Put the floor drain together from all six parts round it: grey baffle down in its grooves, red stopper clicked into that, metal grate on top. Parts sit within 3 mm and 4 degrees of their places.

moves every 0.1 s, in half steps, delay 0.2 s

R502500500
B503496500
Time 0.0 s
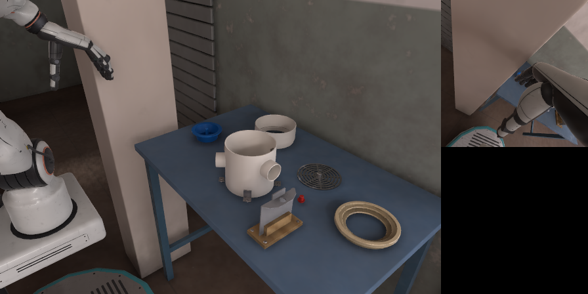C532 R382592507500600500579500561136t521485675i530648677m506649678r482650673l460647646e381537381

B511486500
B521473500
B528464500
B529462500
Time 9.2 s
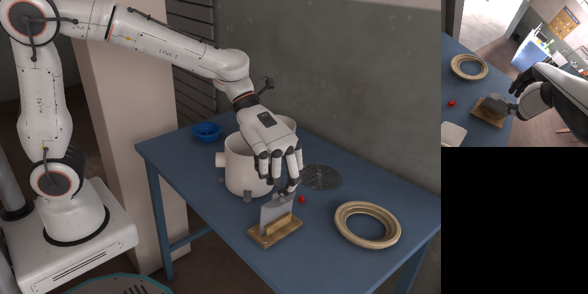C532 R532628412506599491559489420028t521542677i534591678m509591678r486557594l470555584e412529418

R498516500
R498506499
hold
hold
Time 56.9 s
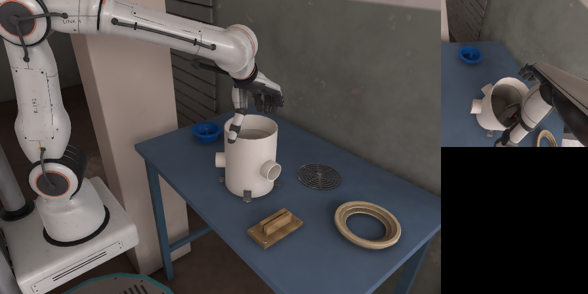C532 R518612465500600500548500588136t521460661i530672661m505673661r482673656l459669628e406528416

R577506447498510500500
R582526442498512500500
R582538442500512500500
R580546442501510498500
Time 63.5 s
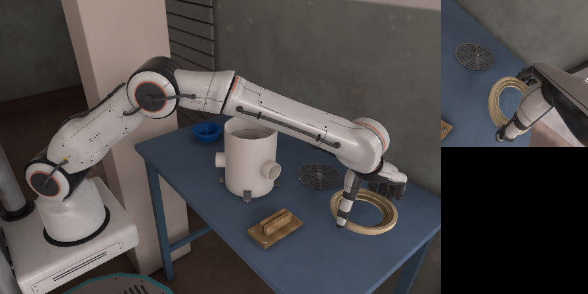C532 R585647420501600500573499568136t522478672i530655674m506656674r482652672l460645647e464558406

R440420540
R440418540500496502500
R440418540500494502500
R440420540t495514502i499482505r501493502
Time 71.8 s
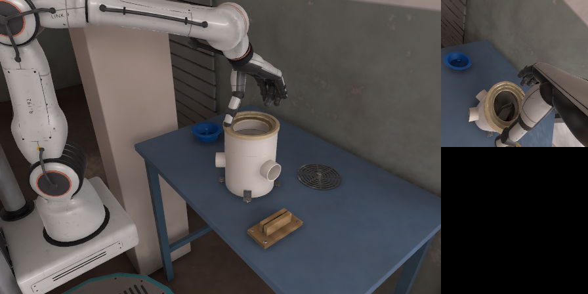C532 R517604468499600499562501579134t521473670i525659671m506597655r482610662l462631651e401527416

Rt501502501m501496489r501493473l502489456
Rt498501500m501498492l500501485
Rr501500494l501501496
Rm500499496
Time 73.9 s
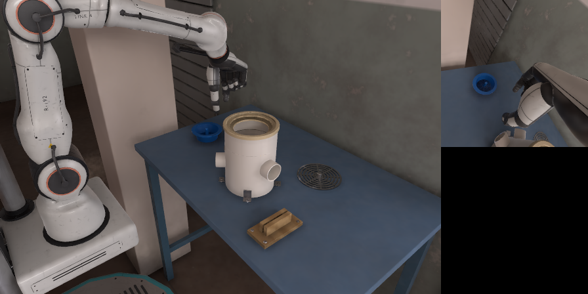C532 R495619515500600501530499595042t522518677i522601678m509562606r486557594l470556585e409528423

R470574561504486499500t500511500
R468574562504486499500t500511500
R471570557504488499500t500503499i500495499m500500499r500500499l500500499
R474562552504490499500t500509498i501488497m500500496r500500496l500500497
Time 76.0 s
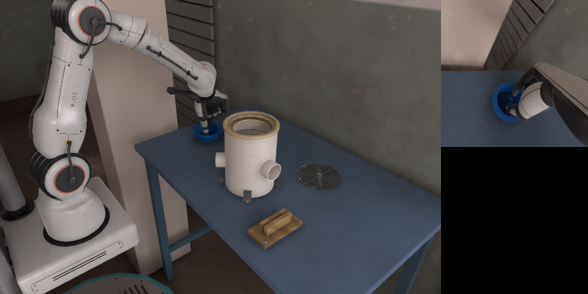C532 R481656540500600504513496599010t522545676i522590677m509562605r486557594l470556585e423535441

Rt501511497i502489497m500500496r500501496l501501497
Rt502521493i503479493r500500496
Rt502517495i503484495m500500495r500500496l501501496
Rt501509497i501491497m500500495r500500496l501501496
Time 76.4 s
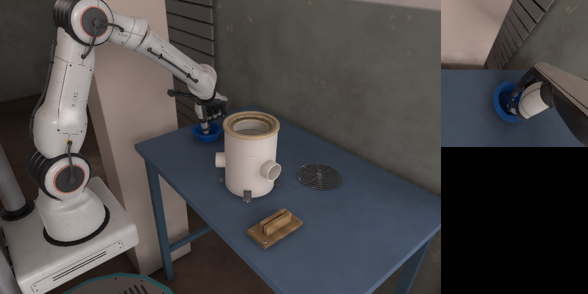C532 R481657540500600504513496599000t522553674i523581675m509562601r486558590l470556582e423535441

Rt500504499i500496499r500500496
Ri500496499m500500496r500501496l500501497
Rt501506499i501495499m500500496r500501496l500501497
Ri501494499m500500496r500501496l500501497
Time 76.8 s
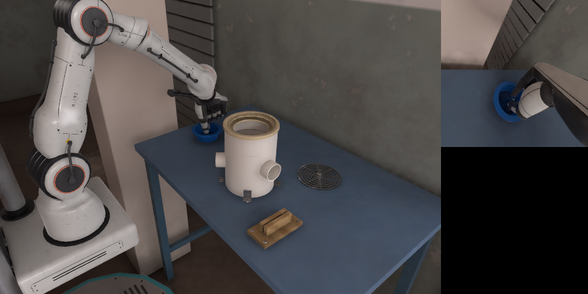C532 R481657540500600504513496599000t522552674i523581676m509562596r486558586l470558577e423535441

Rt501507498m500500496r499501496l500501497
Rt501508498i501493498m500501496l500501497
Ri501492498r499502498
R499488496m500502498
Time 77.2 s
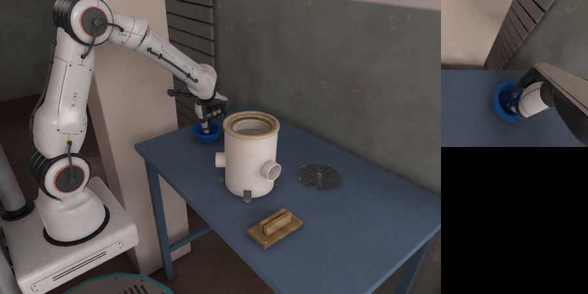C532 R481657540500600504513496599000t522553675i523581676m510562591r486559581l469559573e423535441

R500470494t500509498r500502499
R506448484i501491497
R513432470
R522420455
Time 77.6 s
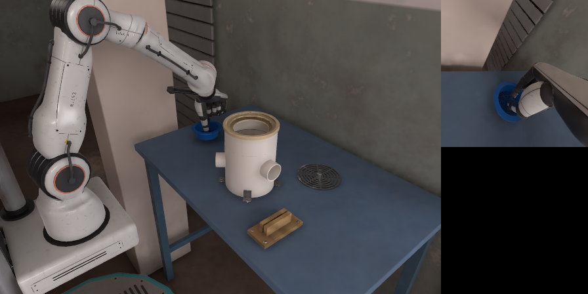C532 R481651538501600504513496599000t522553675i523581677m510564589r486561580l469559572e421534439

R527416444t501510497i502490497
R530414439
R531416436
R533416434
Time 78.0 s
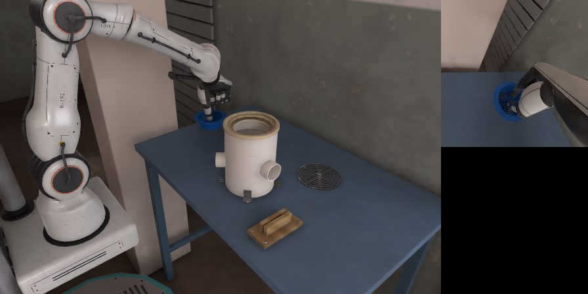C532 R487634528501600505513495599000t522553675i523581677m510564589r486561580l469559572e415530429

R533414434496500501500
R531414436
R533416434
R534418431
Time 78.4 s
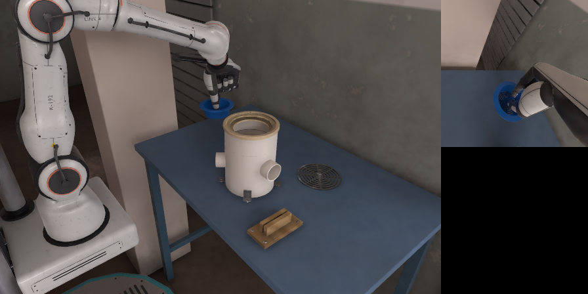C532 R494616514501600505513495599000t522553675i523581677m510564589r486561580l469559572e409528422

R537422426
R539434420
R544450412
R546470407
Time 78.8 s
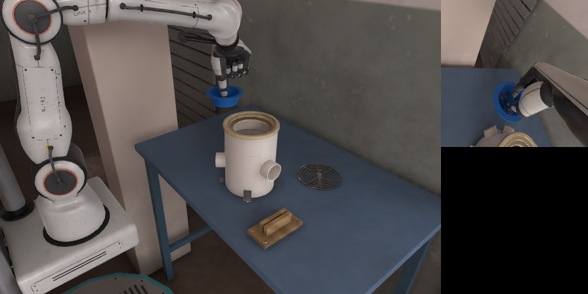C532 R502599499501600505513495599000t522553675i523581677m510564589r486561580l469559572e408528419

R547494403
R548510405
R546518407
R538520422
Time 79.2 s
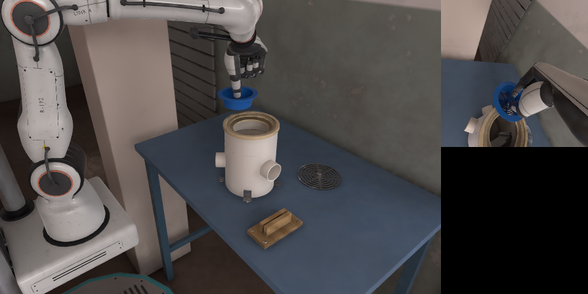C532 R512597479501600505513495599000t522553675i523581677m510564589r486561580l469559572e411529418

R527516444
R516508467
R506504484
R499500496498502500500
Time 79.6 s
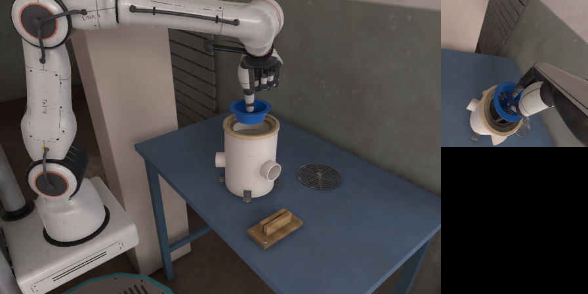C532 R519600466501600504513496599000t522553675i523581677m510564589r486561580l469559572e416529417

hold
hold
hold
hold
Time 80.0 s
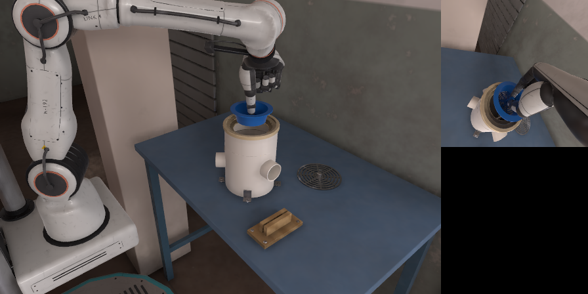C532 R519600466500600504514496599000t522553675i523581677m510564589r486561580l469559572e416529417

hold
R500512498502500501500
R501526498506500500500
R501538498
R498542499
R498540499500500500500
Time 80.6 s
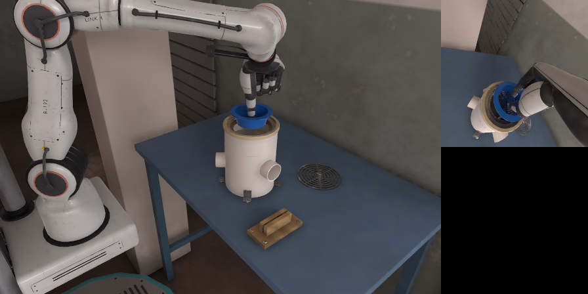C532 R519604466500600506514494599000t522553675i523581677m510564589r486561580l469559572e418530417

R498532499
R500522498
R498516499t502510497i501489496
R498512499
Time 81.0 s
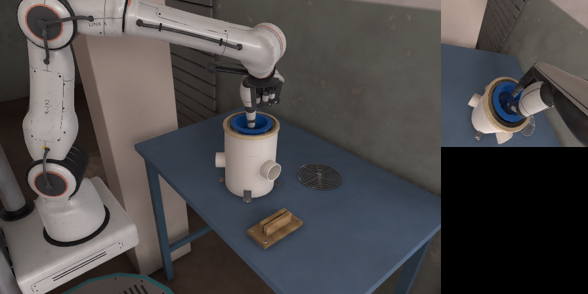C532 R519612466500600506514494599000t522553675i523581677m510564589r486561580l469559572e419530417

R498510500
hold
hold
hold
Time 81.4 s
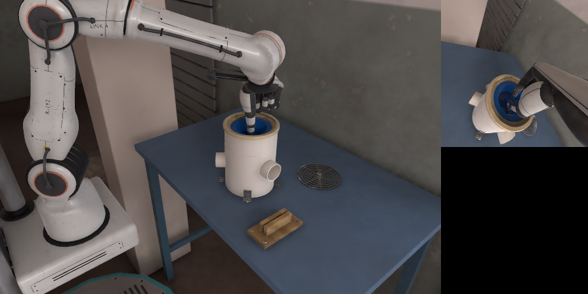C532 R519615466500600506514494599000t522553675i523581677m510564589r486561580l469559572e419530417

hold
R500500498
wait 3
Rt501505499i501495499
Rt500499500i500499500
Ri500501500
R498502500t500498500i500501500
Rt500498500i500502500
hold
hold
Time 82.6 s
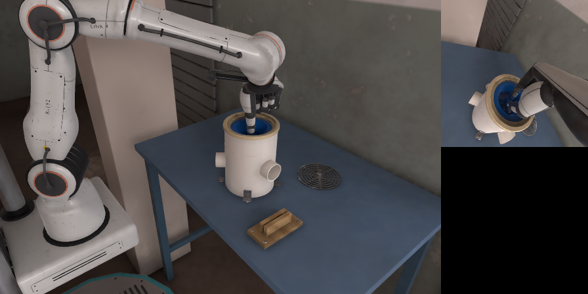C532 R519616466500600506514494599001t522551676i523583677m510564589r486561580l469559572e419530417

Rt500497500i499501500m500500503r500498503l500499502
R500486498498500500500t500496500i499503500m499498509r500499505l501497507
R500468500496500501500t499496501m499499506r500499505l500498505
R499452502494500500500i500502501m499499509r500498509l501497505
R498448500492500500500i500501501m500501506l501498504
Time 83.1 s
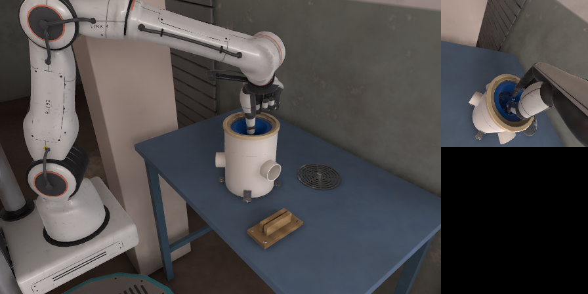C532 R519614465500600505514495599006t522547676i522586677m509563595r486559584l469557577e419530417

R498460500492500500500m500502505r500499507l501498504
Rm500500503
Rm500500502l501500502
Rm500499502l501501502
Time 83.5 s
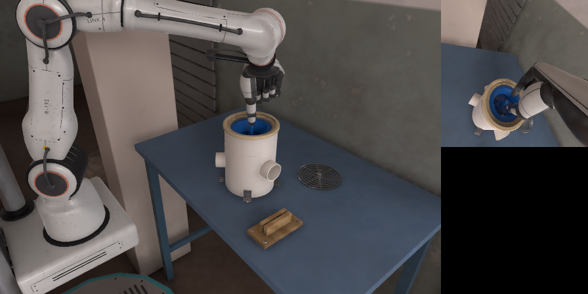C532 R519605466500600500514500599009t521545677i522588678m509564602r486557592l470555582e418530418

Rm500499502
Rt500498500i499503500
Rt500485503i498518503
Rt500464503i499536502
Rt501454501i499545500
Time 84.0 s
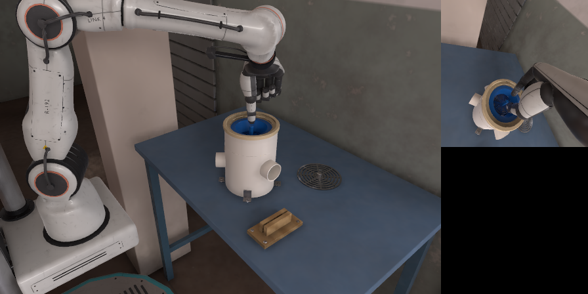C532 R519605466500600500514500599010t521544677i522590679m509562605r486557594l470555584e418530418

Rt501457496i501541495m500500501
Rt500472495i501525495
hold
hold
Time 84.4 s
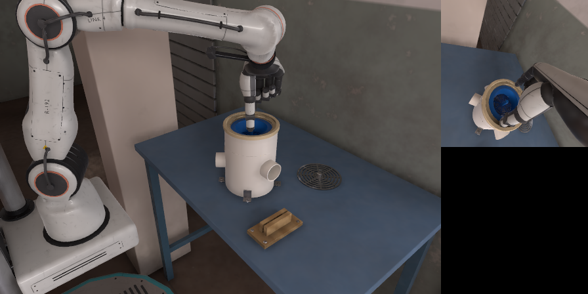C532 R519605466500600500514500599087t522493678i521641679m509562605r486557594l470555584e418530418

hold
hold
R516484500t500505502i500495502
R542472502502500500500t500511502i500489502
